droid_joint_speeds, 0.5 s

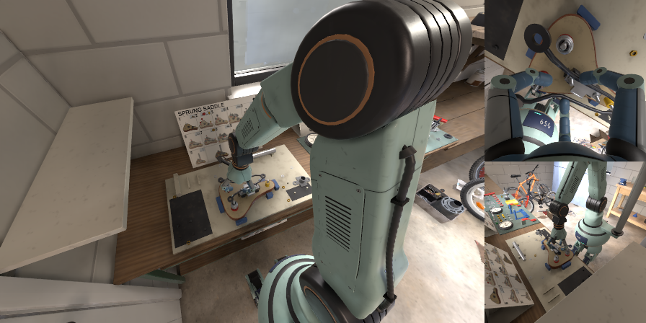R joints -8 14 126 7 31 85, 369 74 122, 2 9 -100, 11 -99 -8, 47, tips 0 -30 133, 28 15 134, -29 15 133. Torso joints 283. Base. Head -22 51. Camera 43 182 709, 59 -23 -77, -37 -93 0

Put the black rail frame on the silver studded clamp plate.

[0.09, 0.04, 0.05, 0.07, -0.09, 0.04, 0.77, 0.000, 0.000, 0.000, -0.004, 0.000, -0.003, 0.006, 0.000, -0.004, 0.000, 0.000, 0.000, 0.000, 0.00, 0.00]
